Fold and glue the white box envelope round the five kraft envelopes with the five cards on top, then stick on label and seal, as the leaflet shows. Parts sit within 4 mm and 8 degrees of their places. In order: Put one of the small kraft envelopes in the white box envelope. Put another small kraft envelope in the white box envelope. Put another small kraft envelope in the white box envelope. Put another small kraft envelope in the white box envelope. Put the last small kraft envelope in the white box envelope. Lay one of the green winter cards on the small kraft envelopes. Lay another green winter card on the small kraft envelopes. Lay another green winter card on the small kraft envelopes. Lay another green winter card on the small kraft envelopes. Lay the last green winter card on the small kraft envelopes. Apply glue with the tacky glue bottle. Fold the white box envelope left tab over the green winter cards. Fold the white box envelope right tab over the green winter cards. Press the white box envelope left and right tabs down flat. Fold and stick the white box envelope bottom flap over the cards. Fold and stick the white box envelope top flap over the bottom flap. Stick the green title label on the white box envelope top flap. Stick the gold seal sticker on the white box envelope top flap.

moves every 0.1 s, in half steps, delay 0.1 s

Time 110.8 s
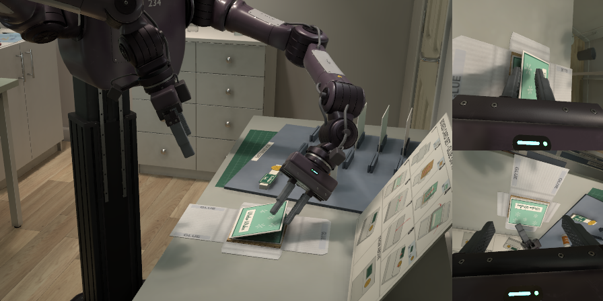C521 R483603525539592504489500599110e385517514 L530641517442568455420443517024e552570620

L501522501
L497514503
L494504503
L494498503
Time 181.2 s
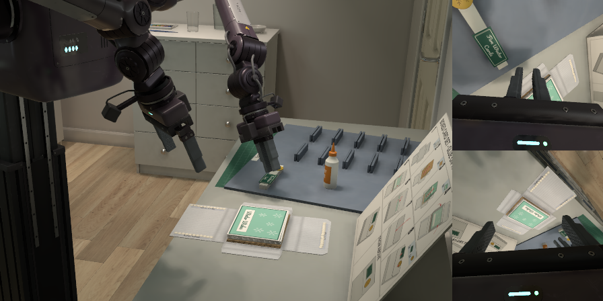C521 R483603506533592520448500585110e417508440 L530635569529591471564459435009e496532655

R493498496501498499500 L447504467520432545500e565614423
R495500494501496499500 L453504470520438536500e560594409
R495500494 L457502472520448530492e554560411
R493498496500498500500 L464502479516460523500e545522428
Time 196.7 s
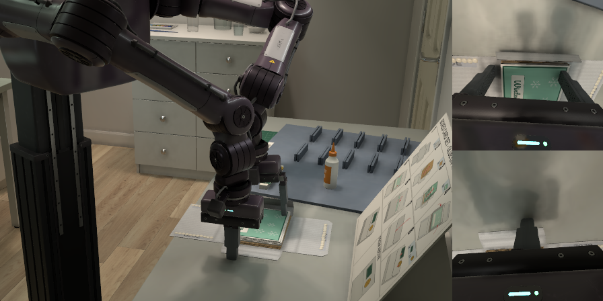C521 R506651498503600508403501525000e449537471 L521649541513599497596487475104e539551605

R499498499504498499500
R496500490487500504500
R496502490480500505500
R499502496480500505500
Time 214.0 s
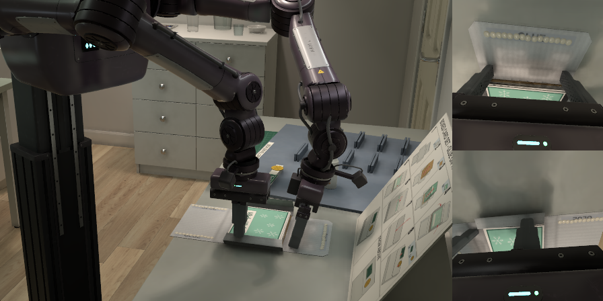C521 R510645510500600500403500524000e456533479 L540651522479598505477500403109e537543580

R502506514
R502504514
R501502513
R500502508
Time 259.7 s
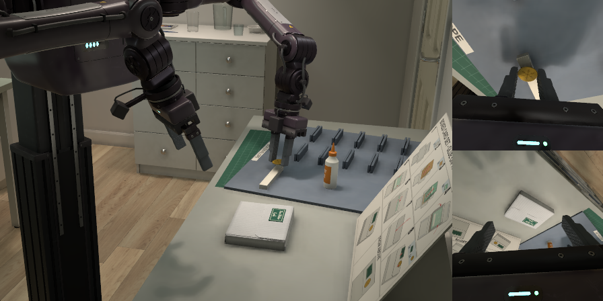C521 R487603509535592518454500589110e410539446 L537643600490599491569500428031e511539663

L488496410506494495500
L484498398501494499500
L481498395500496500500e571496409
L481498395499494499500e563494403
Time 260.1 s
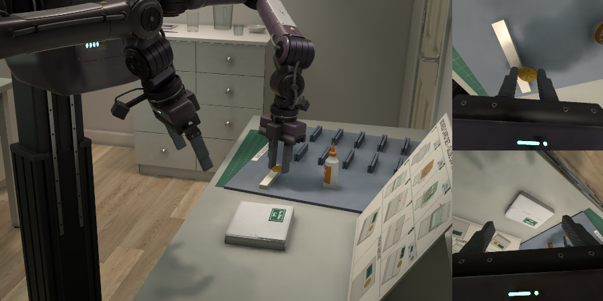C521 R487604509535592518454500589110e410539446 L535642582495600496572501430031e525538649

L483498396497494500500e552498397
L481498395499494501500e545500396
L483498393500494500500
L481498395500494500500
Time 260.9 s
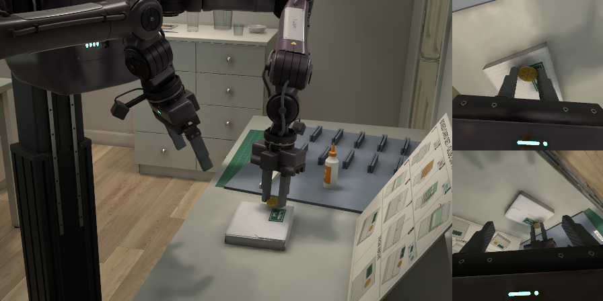C521 R487603509535592518454500589110e411538446 L528642536495600496577501437031e541540605

L487496422
L489498444499498501500
L494498473
L497498494
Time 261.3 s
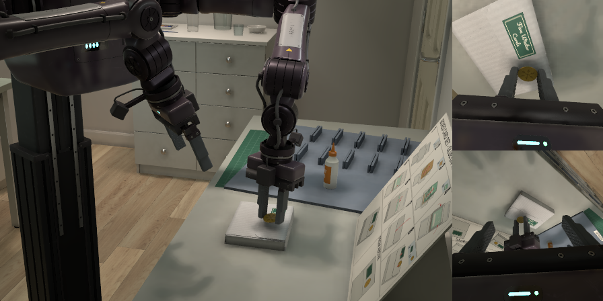C521 R487603509535592518454500589110e411538446 L526642518495600495579501439031e539541588

hold
hold
hold
hold
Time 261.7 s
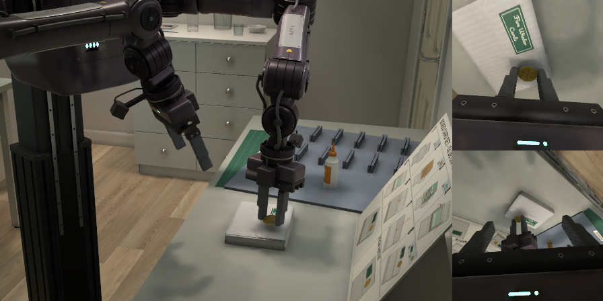C521 R487603509535592518454500589110e411538446 L526641517495600495580501439031e539541587

L500500503
L501500501
hold
hold
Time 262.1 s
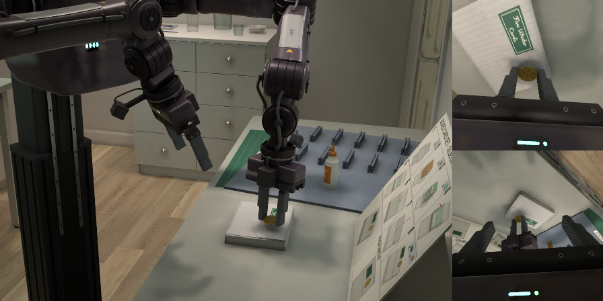C521 R487603509535592518454500589110e411538446 L526642517495600495580501439031e539541587

hold
L497500503493498504500
L497502503487498509500
L497504503484500512500
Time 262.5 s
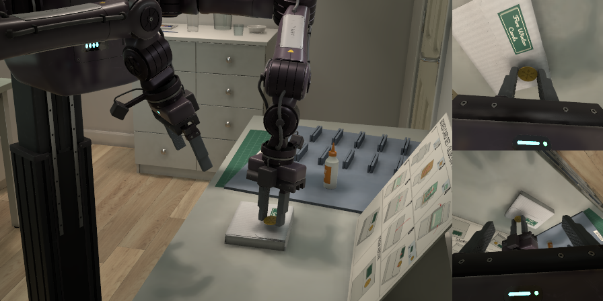C521 R487603509535592518454500589110e411538446 L526642517493599492580500440031e540541589

L499504501484500512500
L499506501488500508500
L497510500494500503515
hold
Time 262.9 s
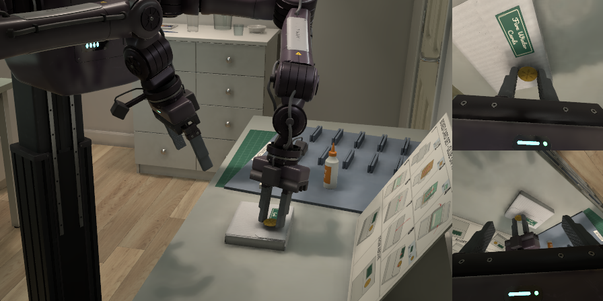C521 R487603509535592518454500589110e411538446 L526644518486597482580501440031e540544597

L499500501500500500500
L499498501
hold
hold
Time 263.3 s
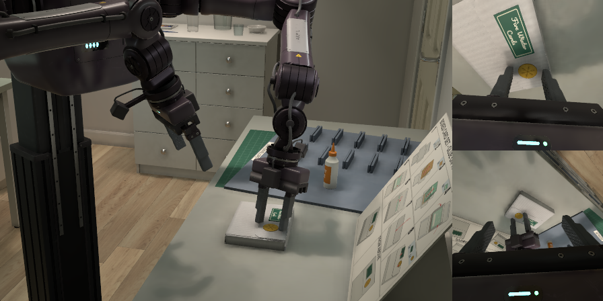C521 R487603509535592518454500589110e411538446 L526644517486597482580500440046e540544597

hold
hold
L499488501503500497494
L499480501506500495462
L497486500515500489500
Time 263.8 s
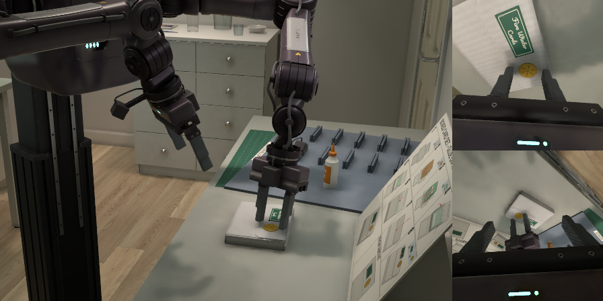C521 R487603509535592518454500589110e411538446 L526643517487598483580500440046e540544597

L497498500520500484500
L499502499520500484500
L501504499519500485500e487490441
L500510500
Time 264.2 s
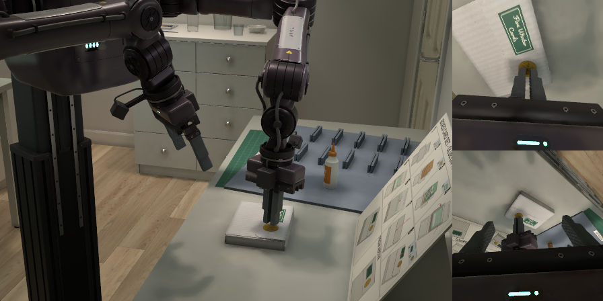C521 R487603509535592518454500589110e411538446 L526642517497600497580500440006e539542587

L499514501504500496500
L498514504
L497512503
hold
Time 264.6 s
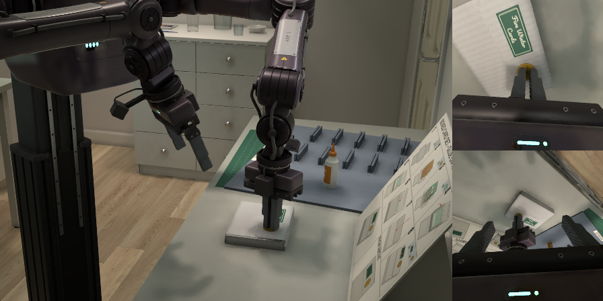C521 R487603509535592518454500589110e411538446 L526645517500600501580500440006e538542581

hold
hold
hold
L497498503
L497490503
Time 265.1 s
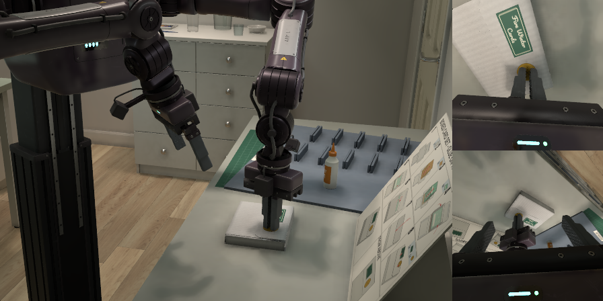C521 R487603509535592518454500589110e411538446 L526645517501600501580500440006e538542581

L499480501
L499478501
L497486503
L499494501
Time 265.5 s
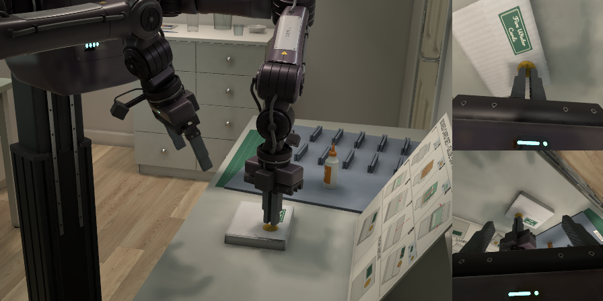C521 R487603509535592518454500589110e411538446 L526642517500600501580500440006e538541582

hold
hold
L499476501
L497452506500500500521
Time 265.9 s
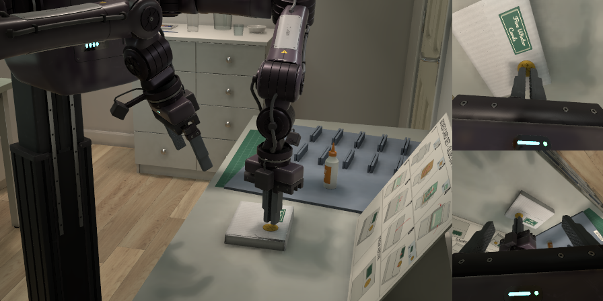C521 R487603509535592518454500589110e411538446 L526641517500600501580500440006e538541582

L494432517e506460519
L489424526500500500540e505440523
L487424534500500500540e502424528
L487428536500500500540e499434531
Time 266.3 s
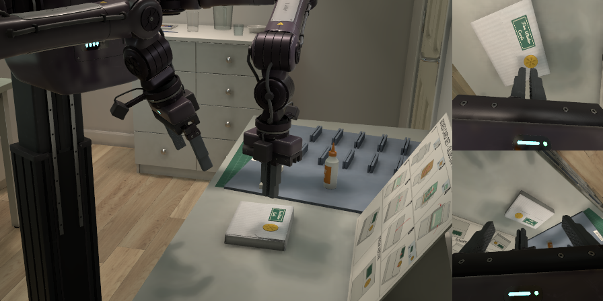C521 R487603509535592518454500589110e411538446 L525626521501600500580500440012e539532587

L487430536500500500540e495438532
L486432535501500501540e494446535
L488440531501500501540e492454529
L491452525500500500528e491458525
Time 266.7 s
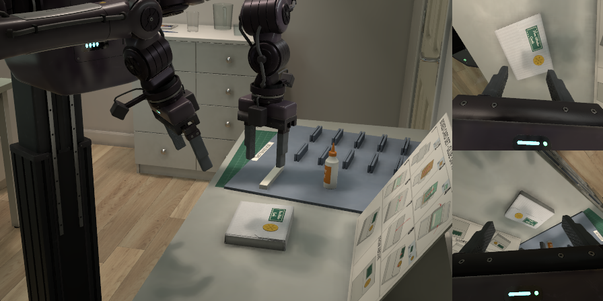C521 R487603509535592518454500589110e411538446 L522611528500600500580500440069e538518595

L494472514e493474510
L497490506
hold
hold
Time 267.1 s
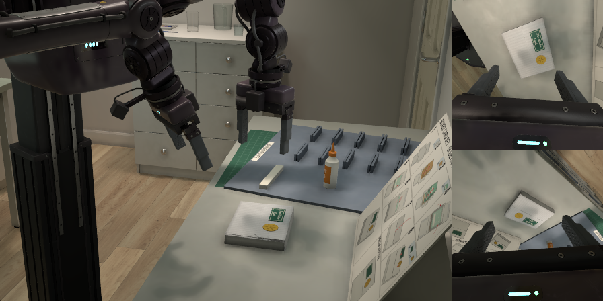C521 R487603509535592518454500589110e411538446 L521606531500600500580499440090e537512599

hold
hold
hold
hold
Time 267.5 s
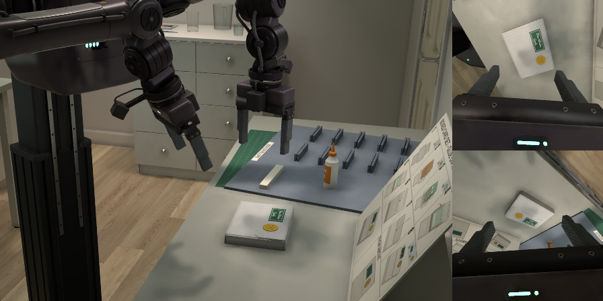C521 R487603509535592518454500589110e411538446 L521606531500600500580500440090e537512599

hold
hold
hold
hold
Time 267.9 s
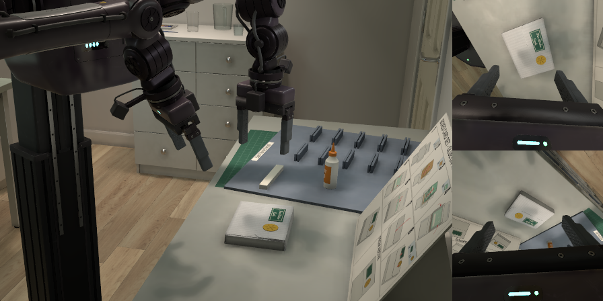C521 R487603509535592518454500589110e411538446 L521606531500600500580500440090e537512599

done
